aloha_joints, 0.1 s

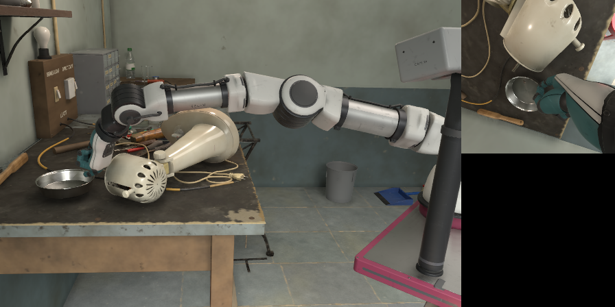R joints -38 72 34 28 113 -53 49, 1013 491 136, 95 27 -16, -14 -10 -99, 0, tips 33 78 94, 29 110 121, 5 41 64, -10 38 59. Camera 87 989 457, 62 -73 -30, -76 -65 3
[-0.658, 1.260, 0.599, 0.492, 1.976, -0.927, 0.850, 0.00, 0.033, 0.078, 0.094, 0.029, 0.110, 0.121, 0.005, 0.041, 0.064, -0.010, 0.038, 0.059]

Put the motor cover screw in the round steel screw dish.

[-0.684, 1.274, 0.561, 0.478, 1.946, -0.938, 0.948, 0.00, 0.033, 0.078, 0.094, 0.029, 0.110, 0.121, 0.005, 0.040, 0.064, -0.010, 0.038, 0.059]
